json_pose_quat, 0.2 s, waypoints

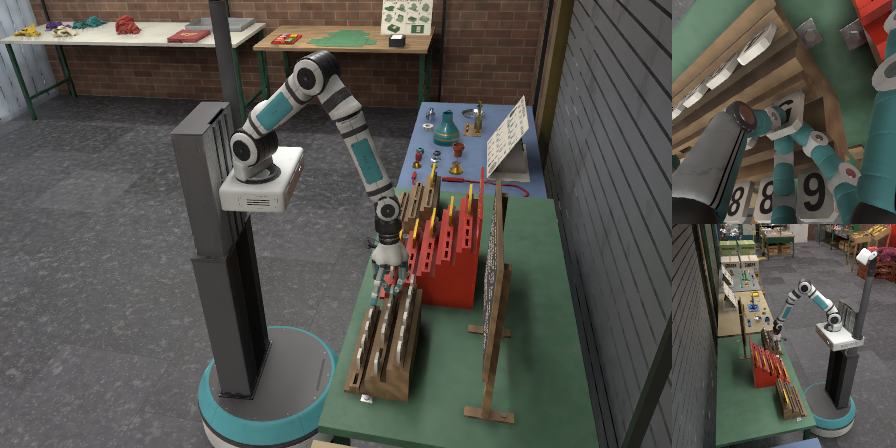R 504 -246 119, 8 -23 -97, 99 -8 10, 5, tips 0 -11 146, 106 -34 135, 7 8 146, -6 8 147, -107 -34 134. Base. Camera 569 -1501 1144, -15 83 -54, 99 15 -5
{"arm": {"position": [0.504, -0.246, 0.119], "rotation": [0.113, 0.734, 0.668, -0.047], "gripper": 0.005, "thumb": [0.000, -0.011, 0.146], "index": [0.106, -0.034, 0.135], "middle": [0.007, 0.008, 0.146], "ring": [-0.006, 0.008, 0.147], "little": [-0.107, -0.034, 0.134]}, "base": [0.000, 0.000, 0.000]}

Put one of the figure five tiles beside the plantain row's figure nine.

{"arm": {"position": [0.504, -0.245, 0.134], "gripper": 0.000, "thumb": [0.000, 0.003, 0.138], "index": [0.100, -0.032, 0.140], "middle": [-0.001, -0.002, 0.139], "ring": [0.002, -0.003, 0.139], "little": [-0.101, -0.032, 0.139]}}
